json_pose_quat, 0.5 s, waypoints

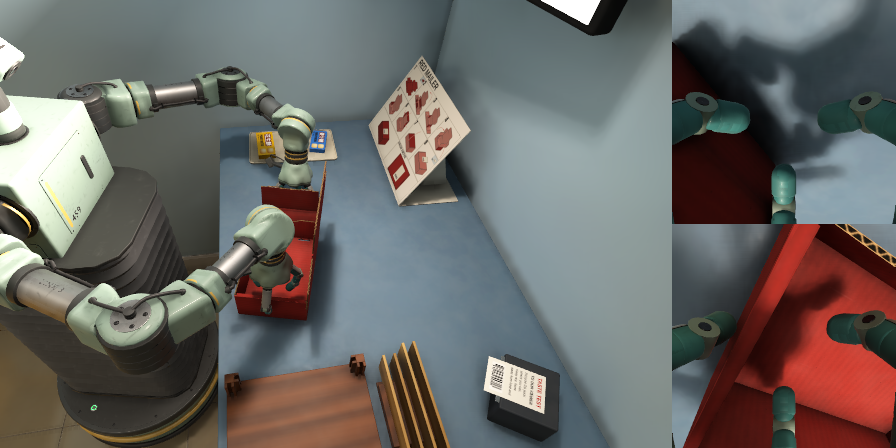R 528 -112 54, -5 5 -100, 6 100 4, 67, tips 0 -44 145, 35 20 144, -35 20 144. L 550 170 46, -1 -24 -97, 4 97 -24, 49, tips 0 32 133, 28 -16 134, -29 -17 134. Base. Camera 651 -631 870, 1 67 -74, 100 4 5
{"right": {"position": [0.528, -0.112, 0.054], "rotation": [0.024, -0.032, -0.999, -0.023], "gripper": 0.067, "thumb": [0.000, -0.044, 0.145], "index": [0.035, 0.020, 0.144], "middle": [-0.035, 0.020, 0.144]}, "left": {"position": [0.550, 0.170, 0.046], "rotation": [0.003, -0.021, -0.992, 0.122], "gripper": 0.049, "thumb": [0.000, 0.032, 0.133], "index": [0.028, -0.016, 0.134], "middle": [-0.029, -0.017, 0.134]}, "base": [0.000, 0.000, 0.000]}

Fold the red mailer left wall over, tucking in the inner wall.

{"right": {"position": [0.526, -0.120, 0.046], "rotation": [0.024, -0.032, -0.999, -0.022], "gripper": 0.047, "thumb": [0.000, -0.031, 0.142], "index": [0.023, 0.013, 0.141], "middle": [-0.023, 0.014, 0.141]}, "left": {"position": [0.550, 0.170, 0.045], "index": [0.028, -0.016, 0.133], "middle": [-0.028, -0.016, 0.134]}}
